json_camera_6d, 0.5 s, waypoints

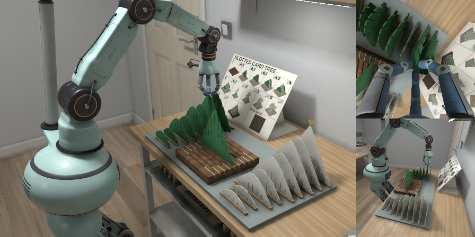R 135 -114 1626, 5 90 44, 86 -25 43, 15, tips 0 -16 146, 13 8 147, -14 8 147. Base. Camera 797, -5 -90 -43
{"arm": {"position": [0.135, -0.114, 1.626], "rotation": [-0.500, -0.357, 0.789, 0.865, -0.255, 0.433], "gripper": 0.015, "thumb": [0.000, -0.016, 0.146], "index": [0.013, 0.008, 0.147], "middle": [-0.014, 0.008, 0.147]}, "base": [0.000, 0.000, 0.000]}

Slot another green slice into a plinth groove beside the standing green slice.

{"arm": {"position": [0.136, -0.103, 1.632], "rotation": [-0.500, -0.357, 0.789, 0.865, -0.256, 0.432], "gripper": 0.000, "thumb": [0.000, -0.009, 0.147], "index": [0.006, 0.003, 0.147], "middle": [-0.005, 0.003, 0.146]}, "base": [0.000, 0.000, 0.000]}
